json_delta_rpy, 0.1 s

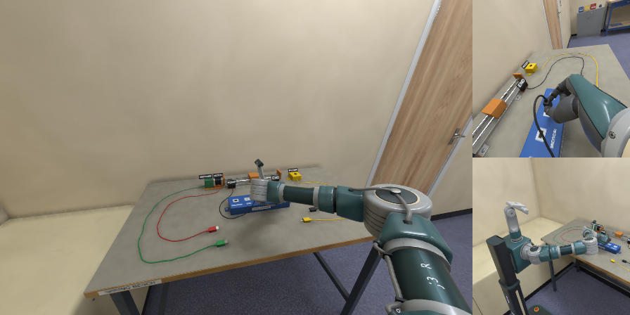R 689 -368 99, 75 -12 -65, -14 -99 3, 3, tips 15 35 124, 15 61 125, 6 45 62, -10 43 56, -22 42 51. Base. Head -17 23. Camera 143 -31 521, 88 -27 -39, -29 -96 0

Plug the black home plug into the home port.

{"arm": {"position": {"x": 3.0, "y": 0.0, "z": -2.9}, "grip": 0.00}}
